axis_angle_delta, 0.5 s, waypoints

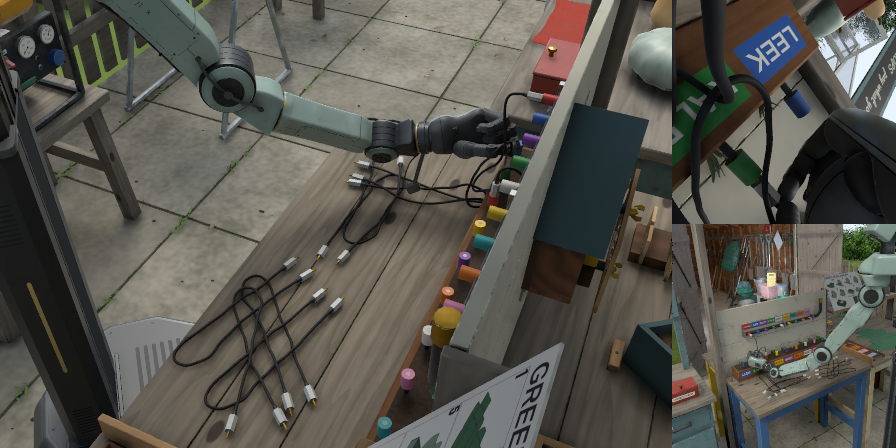R 800 -226 170, 39 -87 29, 91 41 1, 0, tips 18 44 129, 25 61 131, 8 53 85, -13 49 75. Base. Camera 163 -1175 980, 21 70 -68, 96 -29 0

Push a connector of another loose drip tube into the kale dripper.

position: -0.2 0.1 -1.8; rotation: 0.19 0.84 0.51 0.9; thumb: 0.5 0.6 -0.3; index: 0.1 -0.7 -0.4; middle: 0.0 0.0 0.0; ring: 0.0 0.0 0.0
base: 0.0 0.0 0.0
